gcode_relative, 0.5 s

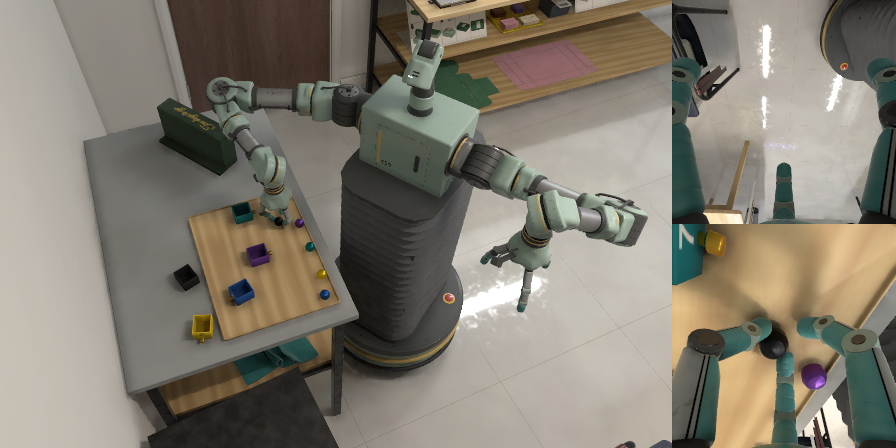R 300 -295 23, -8 -2 -100, -71 70 4, 29, tips 0 -21 148, 19 11 147, -21 14 148. L 300 427 309, 0 0 -100, 0 -100 0, 142, tips 0 82 147, 71 -41 147, -71 -41 147. Base. Camera 1170 497 1467, -52 -34 -79, -56 83 1

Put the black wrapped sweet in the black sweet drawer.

T1 G91 G1 X34.4 Y-10.5 Z28.5 A0.1 B-0.4 C6.3 S6.7
T1 M100 (thumb) 0.0 3.5 -3.1
T1 M100 (index) -4.9 -2.5 -4.0
T1 M100 (middle) 2.4 -3.0 -3.7
T2 G91 G1 X0.1 Y0.3 Z-0.1
